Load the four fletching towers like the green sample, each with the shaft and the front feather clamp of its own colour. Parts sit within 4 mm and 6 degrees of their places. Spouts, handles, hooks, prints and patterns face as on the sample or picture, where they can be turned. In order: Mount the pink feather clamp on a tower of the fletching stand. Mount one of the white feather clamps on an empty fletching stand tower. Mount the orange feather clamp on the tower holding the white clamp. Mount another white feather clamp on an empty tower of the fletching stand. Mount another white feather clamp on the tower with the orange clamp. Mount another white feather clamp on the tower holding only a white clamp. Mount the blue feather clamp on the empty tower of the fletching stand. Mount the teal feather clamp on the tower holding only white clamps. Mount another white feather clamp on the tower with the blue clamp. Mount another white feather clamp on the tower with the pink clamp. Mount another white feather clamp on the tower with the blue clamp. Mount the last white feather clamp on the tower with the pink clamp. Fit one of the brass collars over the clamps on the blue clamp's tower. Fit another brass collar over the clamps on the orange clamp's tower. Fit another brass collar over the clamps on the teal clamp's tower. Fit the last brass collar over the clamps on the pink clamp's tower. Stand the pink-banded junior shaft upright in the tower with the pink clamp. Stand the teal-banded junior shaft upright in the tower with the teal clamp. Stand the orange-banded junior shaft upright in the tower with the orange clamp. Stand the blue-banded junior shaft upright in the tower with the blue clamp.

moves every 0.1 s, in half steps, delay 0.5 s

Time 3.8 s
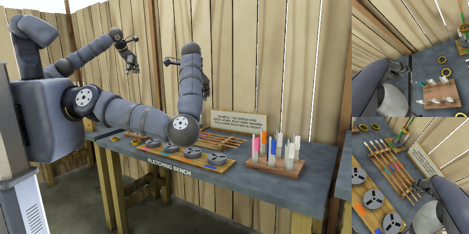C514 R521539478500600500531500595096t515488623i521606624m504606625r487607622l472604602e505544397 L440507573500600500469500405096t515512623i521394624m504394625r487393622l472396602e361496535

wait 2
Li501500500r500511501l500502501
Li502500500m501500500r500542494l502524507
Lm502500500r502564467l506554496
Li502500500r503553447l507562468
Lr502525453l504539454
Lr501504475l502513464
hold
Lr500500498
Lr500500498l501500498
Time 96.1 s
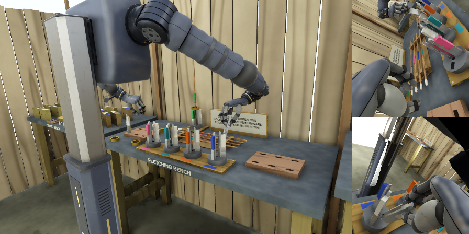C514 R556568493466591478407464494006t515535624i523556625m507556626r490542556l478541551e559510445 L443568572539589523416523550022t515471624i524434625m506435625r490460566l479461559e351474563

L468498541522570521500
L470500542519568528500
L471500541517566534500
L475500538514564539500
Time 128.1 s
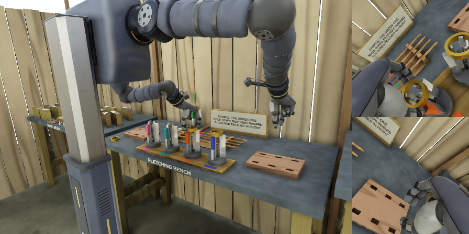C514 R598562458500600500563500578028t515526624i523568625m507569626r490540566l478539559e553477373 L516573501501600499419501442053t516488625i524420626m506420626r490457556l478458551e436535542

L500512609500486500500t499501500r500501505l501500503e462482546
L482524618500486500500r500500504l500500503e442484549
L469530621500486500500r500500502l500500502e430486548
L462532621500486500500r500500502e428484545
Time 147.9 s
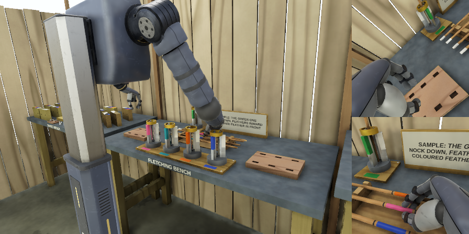C514 R539602556453575547563491577003t514536624i524555625m507554625r490540562l479539556e529539443 L433561590501600501429501430025t516473624i523433625m506432625r490460565l479461559e350467562

hold
L500500500
R500496500
R500488500
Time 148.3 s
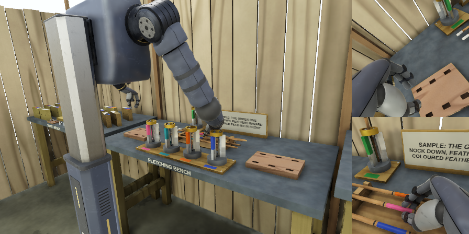C514 R539602556453575547563491577003t515536624i524555626m507554625r491541560l479540554e529539443 L431561594500600501437501423028t515475625i523433625m506431625r490460566l478461560e350467562

R500474500
R498456499498498499500
R496438499496492495500
R493420500493484490500
R488404503488472482500t502507498i499495498r500501499l500500499
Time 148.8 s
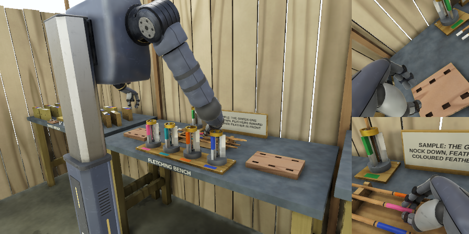C514 R539601556453575547563491577003t515536624i524555626m507554625r490541559l479541554e529539442 L431561593500600501436501423028t515475625i524432626m506431626r490460566l478461560e350467562

R480396503486460475500t502508498m499497499
R474392501485452469500t502509497i498494498r500501498l500501498
R473392500486450465500r500501498
R471390499488448462500
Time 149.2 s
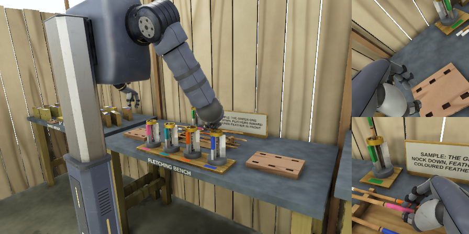C514 R539591556454577543560491580003t515536624i524555626m507554625r490541559l479541554e529539439 L431561593500600501436501423028t515475625i524432626m506431626r490460566l478461560e350467562

R468392499491446461500
R461396496495446459500
R450406494499446460500
R435418490504448461500t502507498i499495498m500498499
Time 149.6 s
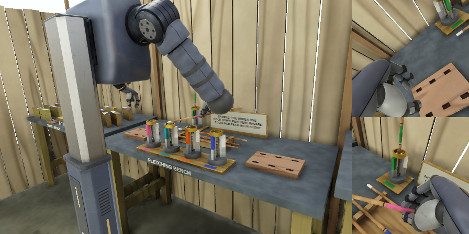C514 R535569555461589522532491594003t515536624i524555626m506554625r490542558l478541552e539533441 L431561593500600501436501423028t515475625i524432626m506431626r490460566l478461560e350467562

R419430486507448463500t502508498i499494498
R408440483510448463500t501506498i499495498e510466537
R404446480514448463500r500500501l500500501
R402448479517448466500
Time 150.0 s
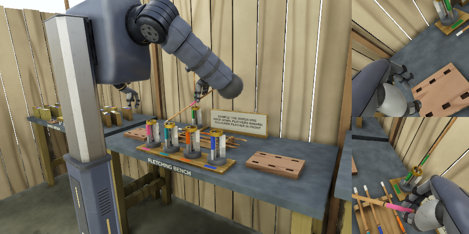C514 R528547554484599506492492599003t515536624i524555626m506554625r490543557l478542552e550521449 L431561593500600501436501423028t515475625i524432626m506431626r490460566l478461560e350467562

R402448479521448468500m500499499
R403450477525448469500l501499501
R403450477527448473500i499496499
R406450477530450475500
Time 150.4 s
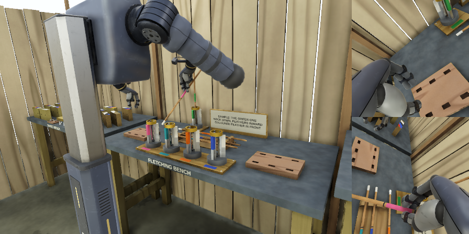C514 R512533551510599511454495588003t515536624i524555626m506554625r490543557l478542552e553513457 L431561593500600501436501423028t515475625i524432626m506431626r490460566l478461560e350467562

R408450478532450479500
R412458478533450482500t502507498i499495498m500498499
R422466481531456485500
R440482484524466490500m500497499
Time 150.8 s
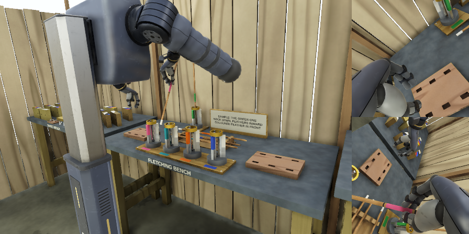C514 R492522547525591534423497563003t515536624i524555626m506554625r490543558l478541553e552508465 L431561593500600501436501423028t515475625i524432626m506431626r490460566l478461560e350467562

R459496488516476494500m500498499l500500499
R477506494510486497500t502506499
R491512499
R500510500r500499500l500500501
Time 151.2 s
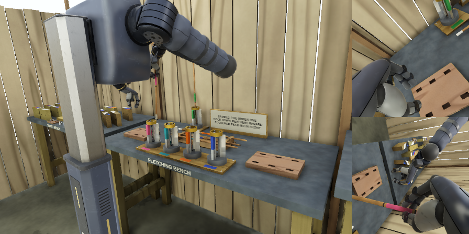C514 R472512544521575563405500531003t515536624i524555626m506555625r490543558l479541553e550504472 L431561593500600501436501423028t515475625i524432626m506431626r490460566l478461560e350467562

R502506501499500502500
hold
hold
hold
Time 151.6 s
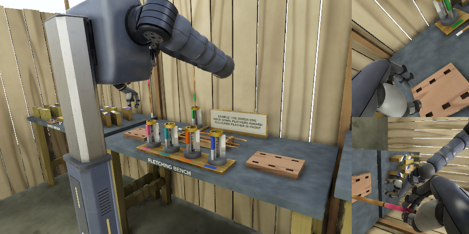C514 R464511542513567573401502516003t515536624i524555626m506554625r490543558l478541552e548504474 L431561593500600501436501423028t515475625i524432626m506431626r490460566l478461560e350467562

R496498499
R492502501
R492514501
R497528500
R501530498
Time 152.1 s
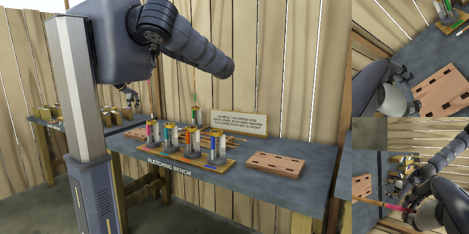C514 R464512543513567573401501516003t515536625i524555626m506555625r490542558l478541553e548505473 L431561593500600501436501423028t515475625i524432626m506431626r490460566l478461560e350467562

R503526500502500501500
R506520502
R507514507
R509510511
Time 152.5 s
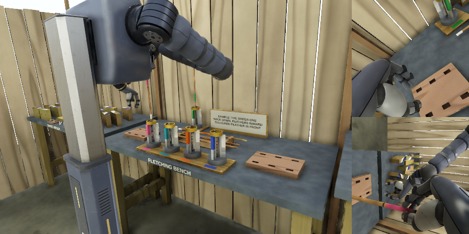C514 R463514543513567573401501516003t515536625i524555626m506555625r490542558l478541553e547506474 L431561593500600501436501423028t515475625i524432626m506431626r490460566l478461560e350467562

R511508513
R508510506
R503512500
R494510491
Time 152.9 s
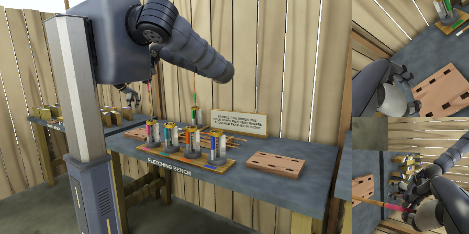C514 R464519543512567573401501516003t515536625i524555626m506555625r490542558l478541553e547509471 L431561593500600501436501423028t515475625i524432626m506431626r490460566l478461560e350467562

R491504486502498501500
R489502485
R491502486
R493502490
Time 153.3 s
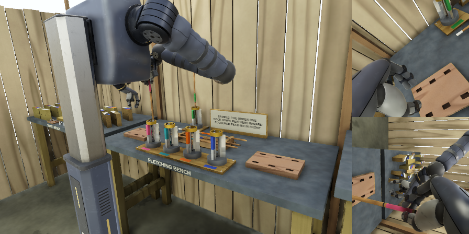C514 R465521545513567573401501516003t515536625i524555626m506555625r490542558l478541553e548510470 L431561594500600501436501423028t515475625i524432626m506431626r490460566l478461560e350467562

R496504492
R500508497
R503510502499500502500
R505508504
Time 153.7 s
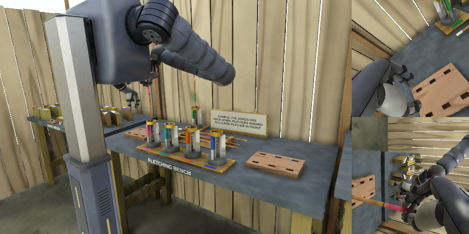C514 R463522543512566574401500515003t515536625i524555626m506555625r490542558l478541553e548511468 L431561593500600501436501423028t515475625i524432626m506431626r490460566l478461560e350467562

hold
hold
hold
R502514501
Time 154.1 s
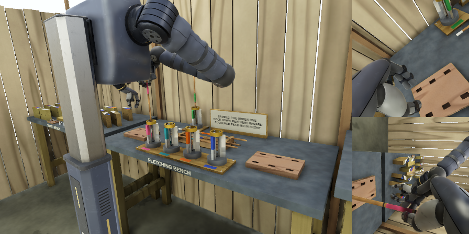C514 R463523542511567574401500515004t515536625i524555626m506555625r490542558l478541553e547513468 L431561593500600501436501423028t515475625i524432626m506431626r490460566l478461560e350467562

R502530504t501507498i499496499m500499500
R500548503500502500500
R500558500
R500560500
R500556500
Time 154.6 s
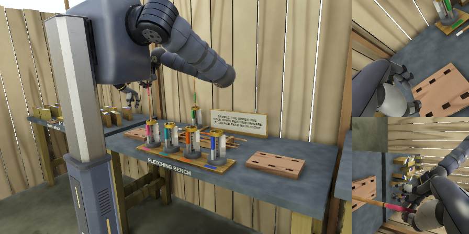C514 R463524542511567574401499515003t515536625i524555626m506555625r490542558l478541553e548513467 L431561593500600501436501423028t515475625i524432626m506431626r490460566l478461560e350467562

R502548501
R502538501
R500528500
R501522498
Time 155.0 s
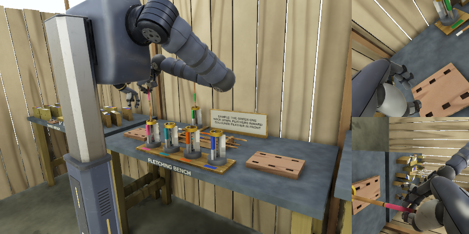C514 R463533543512567573401499516004t515536624i524555626m506555626r490542558l478541553e546517463 L431561593500600501436501423028t515475625i524432626m506431626r490460566l478461560e350467562

R501514498
R500504500
hold
hold
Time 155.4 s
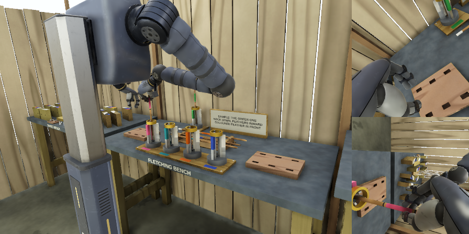C514 R463544543512567573401499516004t515536624i524555626m506555626r490542558l478541553e545521459 L431561593500600501436501423028t515475625i524432626m506431626r490460566l478461560e350467562

hold
hold
R500510500
R500520500
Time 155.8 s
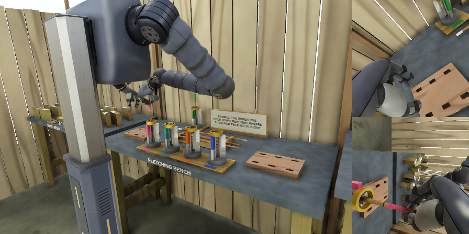C514 R464547543512567573401499516004t515536624i524555626m506555626r490542558l478541553e545523458 L431561593500600501436501423028t515475625i524432626m506431626r490460566l478461560e350467562

R501524498
R501518498m500497498
R500510500
R500504500
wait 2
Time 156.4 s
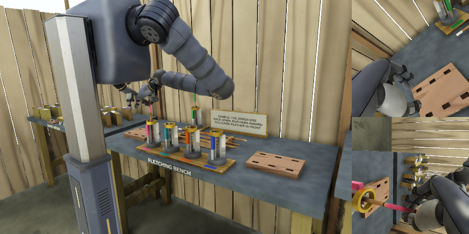C514 R463549543512567573401500516004t515536624i524555626m506555626r490542558l478541553e544523457 L431561593500600501436501423028t515475625i524432626m506431626r490460566l478461560e350467562

R500502500t501503499i500498499m500499500
Rt501500500i500501500m500500501
Rt500498500i500502500m500502500
R500500497t500497500i500503500m500503499
R499500487t500496500i500504500m500504499
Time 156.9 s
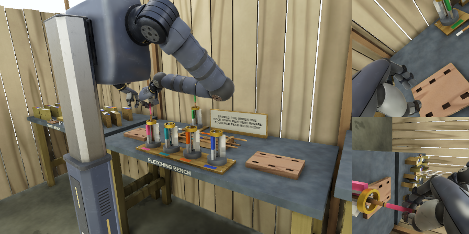C514 R464551543512567573401499516004t515536624i524555626m507555625r490542558l478541553e544524456 L431561593500600501436501423028t515475625i524432626m506431626r490460566l478461560e350467562

R497498473t500493500i500509500m500508500r500500502l500500501
R495498449497502500500i500509500m500509501r500499504l501498503
R498500432494506501500t500501500i500502500m500502501
R512498435488520503500i500498500r500500504l500500502
R533498450477534508500m500497500r500500503l500500502
R556502477466548513500
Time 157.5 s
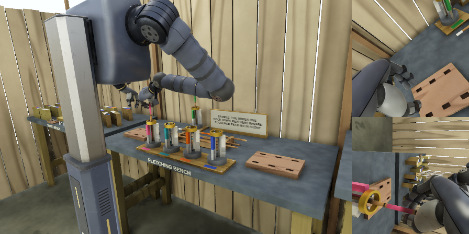C514 R463552541512567573401499516011t515532625i524559626m507558625r490542558l478541553e544524455 L431561594500600501436501423028t515475625i524432626m506431626r490460566l478461560e350467562

R569508500461558516500r500500502l501499503
R570522516459564522500r500500502l500500502
R567536524460564528500
R566544528464564533500r500499501l500500501
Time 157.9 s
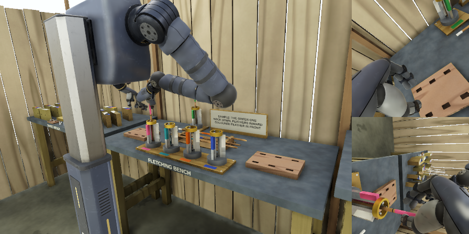C514 R465551528517572567403499526016t515531625i524563626m507562626r490541563l478540556e543528446 L431561593500600501436501423028t515475625i524432626m506431626r490460566l478461560e350467562

R567548531470564535500
R567550531475564538500
R567552531480562542500
R569552530486562544500
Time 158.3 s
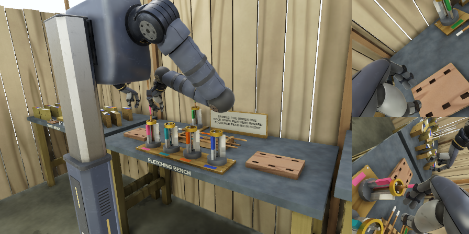C514 R479555527527590534423499564015t515532625i524562626m507562626r490541565l479539559e540532442 L431561594500600501436501423028t515475625i524432626m506431626r490460566l478461560e350467562

R570554526490564545500
R570554523496564546500
R568554522502564546500
R568556522507564545500
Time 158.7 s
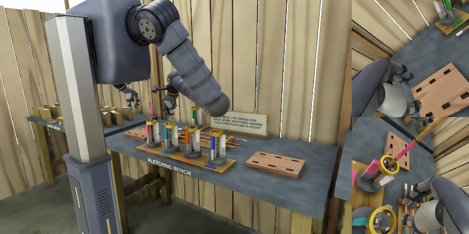C514 R493566532508600504461500592015t515532625i524562626m507562626r490540566l479539560e536535441 L431561593500600501436501423028t515475625i524432626m506431626r490460566l478461560e350467562

R566556521513562544500
R562554517518560540500
R555548515517554534500
R539536511514540525500
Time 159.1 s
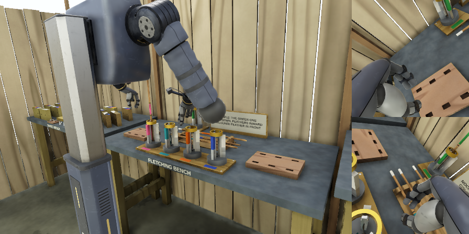C514 R506578538474597501507500600015t515532625i524562626m507562626r490540566l479539560e531539435 L431561593500600501436501423028t515475625i524432626m506431626r490460566l478461560e350467562

R524522508511526515500
R510510503
R502502501503504500500
hold
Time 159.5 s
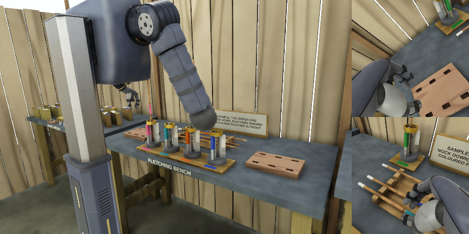C514 R519589543451583527550501587015t515532625i524562626m507562626r490540566l479539560e523543429 L431561593500600501436501423028t515475625i524432626m506431626r490460566l478461560e350467562

hold
hold
R500500500
R500506500
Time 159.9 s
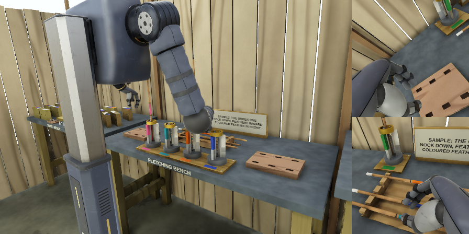C514 R524593545448576540563502578015t515532625i524562626m507562626r490540566l479539560e517545428 L431561593500600501436501423028t515475625i524432626m506431626r490460566l478461560e350467562

R500518500
R498534499499500502500
R497548498
R498548499
R500534500
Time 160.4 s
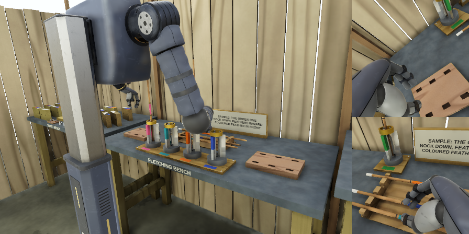C514 R523593545449576541563501578015t515532625i524562626m507562626r490540566l479539560e517546428 L431561593500600501436501423028t515475625i524432626m506431626r490460566l478461560e350467562

R501518498
hold
Rm499503501
Rm499504501
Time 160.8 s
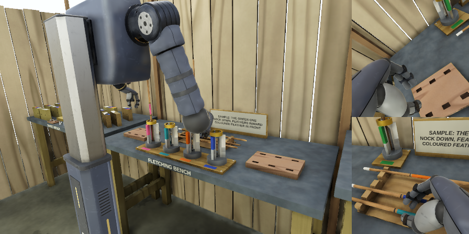C514 R523601544448576540563502578015t515532625i524562626m507562626r490540566l479539560e517546430 L431561593500600501436501423028t515475625i524432626m506431626r490460566l478461560e350467562

Rt500506500i500493500m499497501
R501506498m500497501
Rt500506500i500493500m500497501
Rt500501500i500493499m500495500
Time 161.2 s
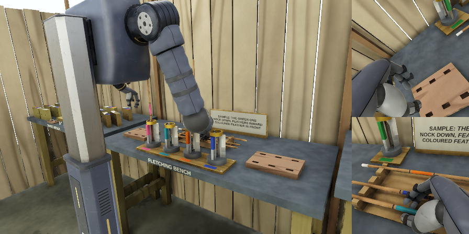C514 R523603544449576541563501578013t515532625i524562626m507559625r490540566l479539560e517545431 L431561593500600501436501423028t515475625i524432626m506431626r490460566l478461560e350467562

R500500500i499498499m500495500
R500498500t501506498i499496498m500499499
R498492499t501512497i498495498m500499498r500500498l500501498
R498486499t501510497r500500497l501500497
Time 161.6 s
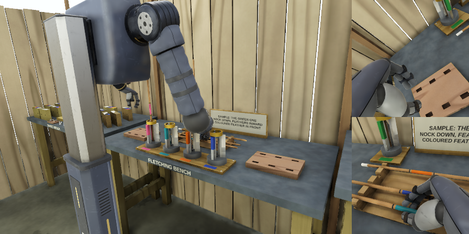C514 R523604544449576540563501578005t515536625i524557626m506556625r490540566l479539560e517545431 L431561593500600501436501423028t515475625i524432626m506431626r490460566l478461560e350467562

R501486498t501508498
Rr500500497l501500498
Rr500500497l500500498
hold
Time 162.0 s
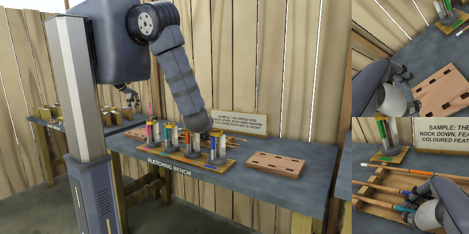C514 R523604545448576540563502578004t515536625i524556626m506554626r490540566l479539560e517545431 L431561593500600501436501423028t515475625i524432626m506431626r490460566l478461560e350467562

Rr500501498l500500498
R500496500
R500488500
R500474500r499501498l500501499
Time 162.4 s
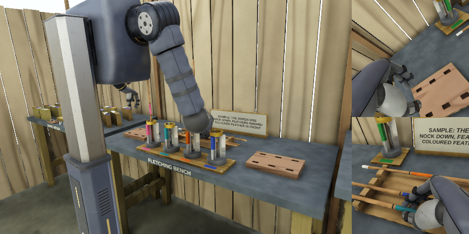C514 R523602544448576540563502578003t515537625i524556626m507555625r490540563l479539556e517546430 L431561593500600501436501423028t515475625i524432626m506431626r490460566l478461560e350467562

R500458500501498498500
R500442500505492494500
R500428500508486489500
R499420502514476481500
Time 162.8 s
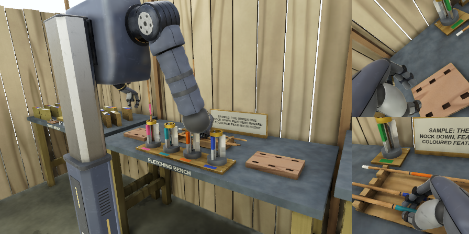C514 R523601544448576540563502578003t515537625i524556626m507555625r491541560l479539554e517546430 L431561593500600501436501423028t515475625i524432626m506431626r490460566l478461560e350467562

R499416502522466474500
R498418499526458467500
R498418499529454464500t501509497i499494498m499497499r500501499l500501499
R498418499529454464500t501510497
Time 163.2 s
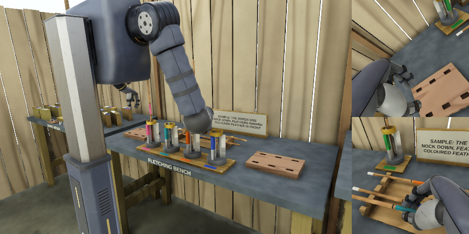C514 R523591544449577540560498580003t515537625i524556626m507555625r490541559l478540553e518545428 L431561593500600501436501423028t515475625i524432626m506431626r490460566l478461560e350467562

R500416500529454464500r500501498l500501498
R500416500529454464500r500501498
R498418499529454464500
R494420498529454464500i498493498m500497498
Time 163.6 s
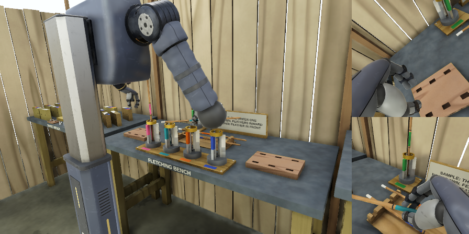C514 R523574544456580540535474590003t515537625i524556626m507555625r490541559l478540553e529540424 L431561593500600501436501423028t515475625i524432626m506431626r490460566l478461560e350467562

R489422495529454464500t502509497i498494498
R480424490529454464500t501508498m500498499
R470430483530454462500t502509497
R462434477530454462500t501508497i499495498r500500501l501500501
